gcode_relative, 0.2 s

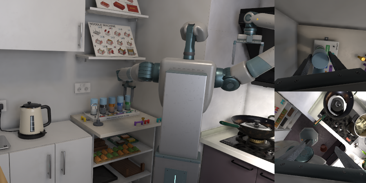R 176 -329 569, 0 0 -100, -13 -99 0, 128. L 752 523 127, 0 0 -100, -44 -90 0, 70. Base. Camera -1409 -33 651, 96 21 -19, 23 -97 6

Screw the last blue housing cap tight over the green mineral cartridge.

T2 G91 G1 X0.4 Y0.1 Z0.7 A0.0 B0.1 C15.1 S69.8
